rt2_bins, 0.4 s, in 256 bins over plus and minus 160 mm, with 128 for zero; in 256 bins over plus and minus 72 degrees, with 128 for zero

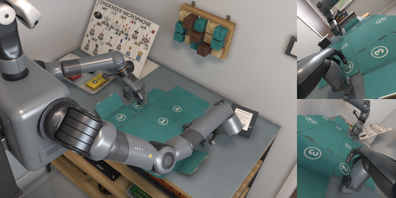R 614 -273 16, 1 13 -99, 8 99 13, 25, tips 17 18 108, 27 75 109, 6 44 75, -13 40 67. L 597 63 15, 2 -11 -99, -19 97 -11, 26, tips 17 -17 107, 27 -75 109, 6 -44 75, -13 -40 67. Camera -245 -700 1059, 58 47 -67, 67 -73 7

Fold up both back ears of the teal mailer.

0 129 126 114 128 128 128 189 128 128 128 128 128 128 128 128 128 128 128 128 128 125 113 128 128 128 187 128 128 128 128 128 128 128 128 128 128 128 128
